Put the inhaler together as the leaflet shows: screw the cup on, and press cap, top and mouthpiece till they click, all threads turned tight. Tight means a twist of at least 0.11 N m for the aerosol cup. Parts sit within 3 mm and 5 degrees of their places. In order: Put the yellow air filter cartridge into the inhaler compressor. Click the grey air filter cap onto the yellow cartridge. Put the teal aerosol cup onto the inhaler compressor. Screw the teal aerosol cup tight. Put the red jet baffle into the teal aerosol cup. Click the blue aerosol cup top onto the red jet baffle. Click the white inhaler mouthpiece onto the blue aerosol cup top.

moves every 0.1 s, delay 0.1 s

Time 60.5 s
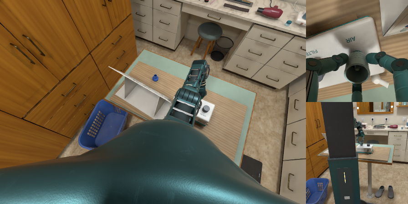C562 R562687350500600500477500597037t500474652i523513652m476514652e531613309 E509563

R500501501500471500500t500498500i502501500m499501500
R500502501500452500500t500494500i505503500m495503500
R500502501500444500500t500491500i507504500m494504500
R499501500500442500500t500493500i505503500
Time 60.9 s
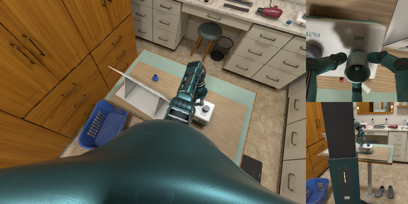C562 R562687350500600500433500574045t500469652i527515652m473516653e526621304 E509563

R500501499500441500500
R500502499500441500500
R500502500501441500500
R500502500501443500500
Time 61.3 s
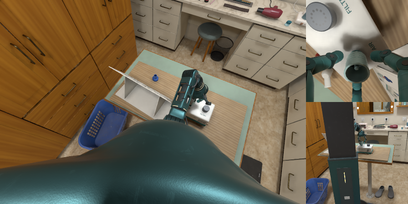C562 R562687350499600499400499495054t500464652i531518652m469518653e520633291 E509563

R501501500501451499500
R501501500501462499500
R500501500501479500500
R500502500500493500500
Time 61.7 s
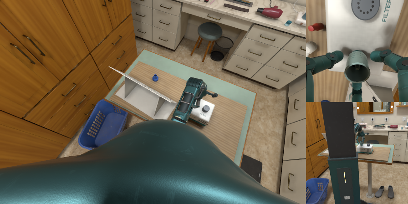C562 R563687350501600500424500435054t500464652i531518652m469518653e519638281 E509563

hold
hold
R500501500t500502500i498499500m503499500
R500501500500502501500t500508500i493496500m507496500
R500501500500504501500t500512500i490494500m511494500
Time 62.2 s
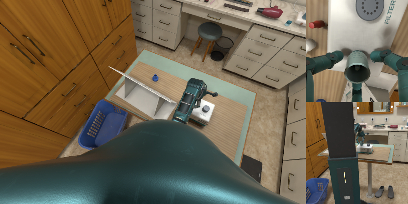C562 R563687350501600500425500434054t500464652i530518652m470517653e519638280 E509563

R500501500500510500500t500512500i490494500m510494500
R500502500500529500500t500504499i495497499m506497498
R500502500500547500500t500507496i490494495m511493494
R500502500499556500500t500512494i484491491m518490490
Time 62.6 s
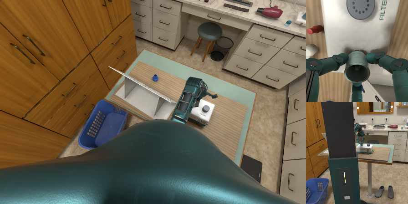C562 R562687350500600500413500451036t500474653i523513653m477513653e519638282 E509563

R500501500499559500500t500515493i482489490m520488489
R500501501500559500500
R500501501500559500500
R500500501500559500500
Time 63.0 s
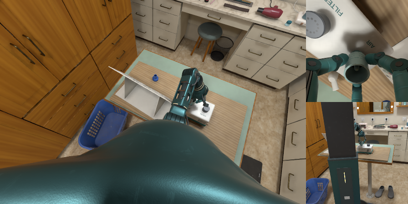C562 R562687350499600500406499534034t500475651i521512651m478513652e521630294 E509563

R501500501499557500500
R501500500499549500500
R501500500499538500500
R501500500500521500500
